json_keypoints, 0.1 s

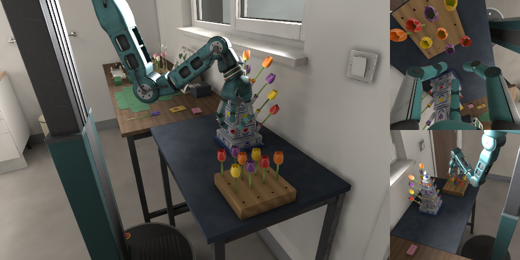R 413 -164 231, -6 9 -99, -66 74 11, 39, tips 0 -28 153, 24 14 153, -24 14 152. Base. Camera 138 -882 608, 18 87 -46, 97 -23 -7
{"arm": {"points": [419.9, -175.4, 350.5, 432.1, -186.0, 228.0, 393.3, -142.6, 234.4], "thumb": [0.0, -27.6, 152.7], "index": [24.2, 13.9, 152.7], "middle": [-23.7, 13.7, 152.1]}, "base": [0.0, 0.0, 0.000]}

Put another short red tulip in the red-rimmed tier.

{"arm": {"points": [384.0, -186.9, 318.4, 399.6, -205.4, 197.3, 362.7, -160.1, 199.7], "thumb": [0.0, -27.2, 152.6], "index": [23.5, 13.7, 152.6], "middle": [-23.6, 13.3, 152.1]}, "base": [-0.1, 0.0, 0.000]}
